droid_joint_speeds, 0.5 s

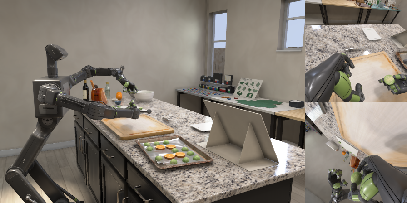R joints 74 26 -90 69 -5 52 -103, 540 68 178, -8 82 57, -5 56 -82, 20, tips 17 22 107, 17 69 108, 6 44 66, -10 42 59, -22 40 54. L joints 121 63 -114 103 103 -45 72, 535 206 226, 0 -70 -71, -94 -24 23, 29, tips 16 -16 107, 16 -78 107, 7 -44 74, -9 -41 65, -21 -39 59. Torso joints 453. Base. Camera 469 -1796 534, 11 98 -18, 99 -12 0

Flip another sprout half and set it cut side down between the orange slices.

[0.53, 0.48, -0.39, 0.03, -0.60, 0.49, 0.10, 0.83, 0.000, 0.000, 0.000, 0.000, 0.000, 0.000, 0.000, 0.000, 0.000, 0.000, 0.000, 0.000, 0.000, 0.000, 0.000, 0.10, 0.18, -0.01, 0.17, -0.15, -0.19, -0.16, 0.70, 0.000, 0.000, 0.000, 0.000, 0.000, 0.000, 0.000, 0.000, 0.000, -0.002, 0.000, 0.002, 0.000, 0.000, 0.000, 0.006, 0.000, 0.000, 0.000]
